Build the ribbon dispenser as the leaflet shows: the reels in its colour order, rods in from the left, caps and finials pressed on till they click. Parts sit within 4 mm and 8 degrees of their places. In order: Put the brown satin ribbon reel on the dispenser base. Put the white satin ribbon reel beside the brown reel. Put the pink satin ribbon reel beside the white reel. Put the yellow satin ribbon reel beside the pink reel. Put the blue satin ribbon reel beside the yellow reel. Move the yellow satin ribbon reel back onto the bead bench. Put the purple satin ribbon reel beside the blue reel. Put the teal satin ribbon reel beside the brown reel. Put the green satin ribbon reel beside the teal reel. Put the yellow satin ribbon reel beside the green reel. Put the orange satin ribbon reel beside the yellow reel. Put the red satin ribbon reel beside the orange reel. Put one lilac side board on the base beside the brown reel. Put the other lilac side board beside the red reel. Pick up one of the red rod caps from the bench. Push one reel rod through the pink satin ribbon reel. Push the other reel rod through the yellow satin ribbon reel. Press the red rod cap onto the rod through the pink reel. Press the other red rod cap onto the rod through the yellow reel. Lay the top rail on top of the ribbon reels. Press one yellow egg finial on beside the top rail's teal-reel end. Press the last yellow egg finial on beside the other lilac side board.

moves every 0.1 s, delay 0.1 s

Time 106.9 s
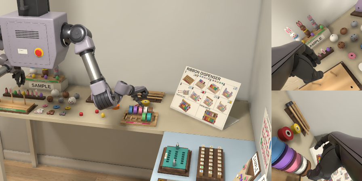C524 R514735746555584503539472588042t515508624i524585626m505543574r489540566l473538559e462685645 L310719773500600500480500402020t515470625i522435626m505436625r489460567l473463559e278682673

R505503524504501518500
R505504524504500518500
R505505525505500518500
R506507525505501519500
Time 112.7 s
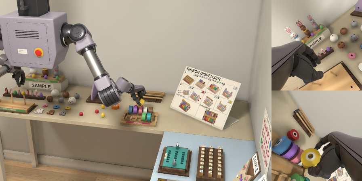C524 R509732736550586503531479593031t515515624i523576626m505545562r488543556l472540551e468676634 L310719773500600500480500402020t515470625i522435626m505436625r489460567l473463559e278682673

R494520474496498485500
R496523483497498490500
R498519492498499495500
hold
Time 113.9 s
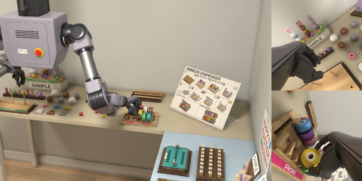C524 R506743724569572498524479595031t514515624i523576626m505545562r488543556l472540551e455679630 L310719773500600500480500402020t515470625i522435626m505436625r489460567l473463559e278682673

R499505500499500491500
R494507500498500487500
R492509501498500486500
R493509502498500488500
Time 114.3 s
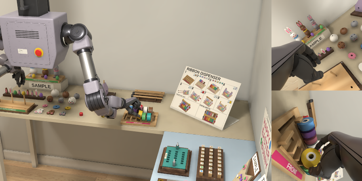C524 R506745724576564496523478595031t514515624i523576626m505545562r488543556l472540551e452681632 L310719773500600500480500402020t515470625i522435626m505436625r489460567l473463559e278682673

R496509501499500491500t507533491
R498506500499500495500
hold
hold
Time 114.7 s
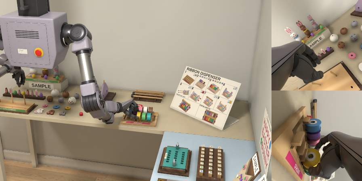C524 R504748724584553495520477595031t515515624i523576626m505545562r488543556l472540551e447685635 L310719773500600500480500402020t515470625i522435626m505436625r489460567l473463559e278682673

hold
Rt502518497i498482496
Rt499500500i500499500
Rt500499500i500501500
hold
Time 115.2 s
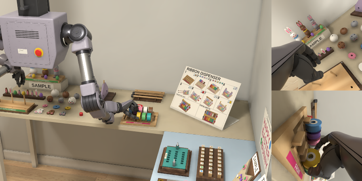C524 R504748724584553495520478595034t514512624i523577626m505545562r488543556l472540551e447685635 L310719773500600500480500402020t515470625i522435626m505436625r489460567l473463559e278682673

Rt501500500i500501500
hold
Rt500496500i500504500m500500501
Rt500493500i501508500m500499505r500498504l500499504
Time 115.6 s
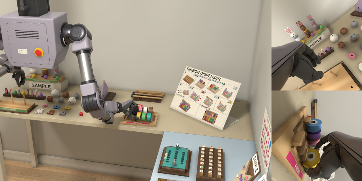C524 R504748724584553495520478595036t515511624i523579626m505545563r488543556l472540551e447685635 L310719773500600500480500402020t515470625i522435626m505436625r489460567l473463559e278682673

Rt500494500m500499506r500497506l501498505
Rt500498500i500504500m500500506r500497507l501498506
Rt500501500i500500499m500500506r500499506l500499504
Ri500499500m500499505r500500504l500500503
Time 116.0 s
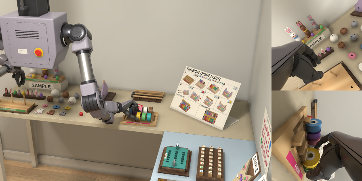C524 R504748724584553495520478595044t515506624i524586626m505544569r489540562l473538557e447685635 L310719773500600500480500402020t515470625i522435626m505436625r489460567l473463559e278682673

R499493501500500501500m500499504l500500502
R498480503501500502500r500500501
R494474509501500507500
R489478517502500513500m500500501
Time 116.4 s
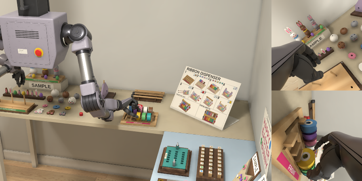C524 R503743725583555495521477595042t515507624i524585626m505543574r489540565l473538559e447684634 L310719773500600500480500402020t515470625i522435626m505436625r489460567l473463559e278682673

R484486523503501517500
R483493525504501519500
R483497526504501520500
R484498525504501520500
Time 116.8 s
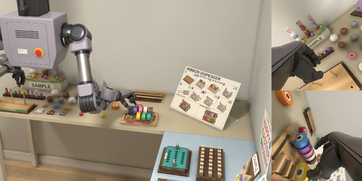C524 R496739734567575497527479594042t515507624i524585626m505543574r489540566l473538559e443686635 L310719773500600500480500402020t515470625i522435626m505436625r489460567l473463559e278682673

R484500525503501519500
R484502525503501520500
R484504525503501520500
R484506525504501520500
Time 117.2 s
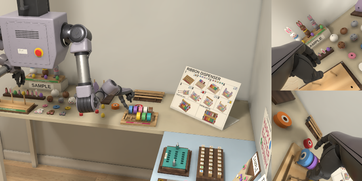C524 R489740745543590501533484593042t515507624i524585626m505543574r489540566l473538559e439691643 L310719773500600500480500402020t515470625i522435626m505436625r489460567l473463559e278682673

R484507524504501519500
R484507524503501520500
R485507524503500520500
R485507525504500520500
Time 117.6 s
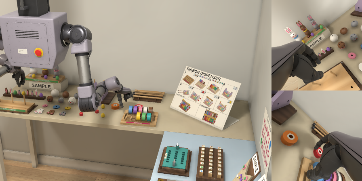C524 R481743755516599505538489592042t515507624i524585626m505543574r489540566l473538559e440694652 L310719773500600500480500402020t515470625i522435626m505436625r489460567l473463559e278682673

R485507525504501520500
R484508524503501520500
R484508524503501520500
R485508524503501519500
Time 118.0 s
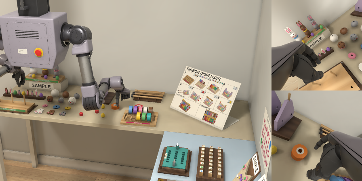C524 R473746766488599509541496591042t515507624i524585626m505543574r489540566l473538559e443696661 L310719773500600500480500402020t515470625i522435626m505436625r489460567l473463559e278682673

R487509521503501517500
R492511515503501512500
R495510508502500507500
hold
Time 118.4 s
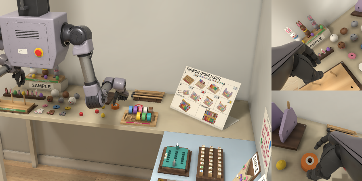C524 R468750774468594514543502590042t515507624i524585626m505543574r489540566l473538559e446697668 L310719773500600500480500402020t515470625i522435626m505436625r489460567l473463559e278682673

hold
hold
R500508500
R500516500
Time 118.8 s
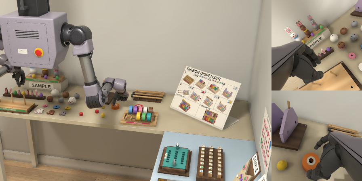C524 R468751774467593514542502591042t515507624i524585626m505543574r489540566l473538559e446697669 L310719773500600500480500402020t515470625i522435626m505436625r489460567l473463559e278682673

R500519500
R500516500
R500509500
R500503500
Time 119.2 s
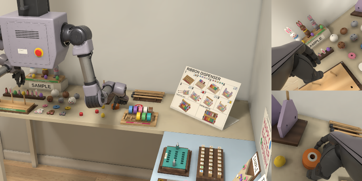C524 R468758774467593514542502591042t515507624i524585626m505543574r489540566l473538559e445697670 L310719773500600500480500402020t515470625i522435626m505436625r489460567l473463559e278682673

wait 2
Rt500502500i500497500
R500500500500500501500t500505500i499493500
Rt500508500i499490500
Rt500510500i499489500
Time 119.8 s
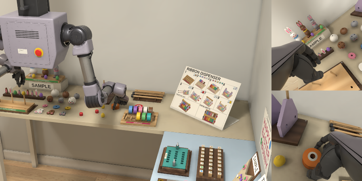C524 R468758774466593514542502591039t515509624i524582626m505543574r489540566l473538559e445697670 L310719773500600500480500402020t515470625i522435626m505436625r489460567l473463559e278682673

Rt500504500i500499500
Rt501509499i499489498m500500499r500500499l500500499
Rt502522496i498476494m500500497r500500497l500500497
Rt503532493i497466489
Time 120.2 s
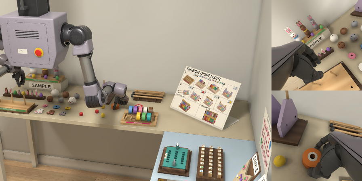C524 R468758774466593514542502591033t515513625i523578626m505543574r489540565l473538559e446697670 L310719773500600500480500402020t515470625i522435626m505436625r489460567l473463559e278682673

R501494499500500499500t503532492m500500497r500500497
R502482496499500497500t504535491i497465488m500500497r500500497l500500498
R505476490499500493500t506536491m500500497l500500498
R509478483498501487500t507535491m500500497r500500497l500500498
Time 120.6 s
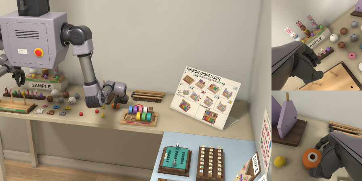C524 R468755773468594513542502591031t512514624i523576625m505544570r489540562l473538556e446697669 L310719773500600500480500402020t515470625i522435626m505436625r489460567l473463559e278682673

R511483477497501482500m500500497r500501497l500500498
R511485476497500481500
R512486476498500481500m500500497r500501498l500501498
R513486476498500480500
